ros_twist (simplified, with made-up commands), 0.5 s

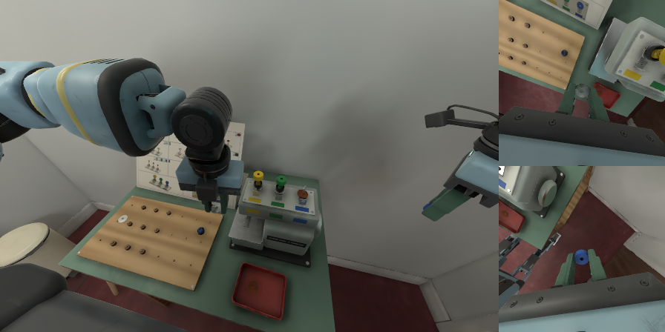R 448 -267 252, 1 0 -100, 75 -66 0, 25. L 399 140 192, -2 5 -100, 15 -99 -5, 25. Base. Head 13 41. Camera 204 19 504, 73 17 -66, 23 -97 0

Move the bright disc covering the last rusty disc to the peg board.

right_twist: {linear: {x: 0.000, y: 0.000, z: 0.000}, angular: {x: 0.00, y: 0.00, z: 0.00}}
right_gripper: {position: 0.018}
left_twist: {linear: {x: -0.057, y: 0.105, z: -0.190}, angular: {x: -0.09, y: -0.02, z: -0.25}}
left_gripper: {position: 0.022}
cmd_vel: {linear: {x: 0.000, y: 0.000}, angular: {z: 0.000}}
head: {pan: 0.00, tilt: 0.00}
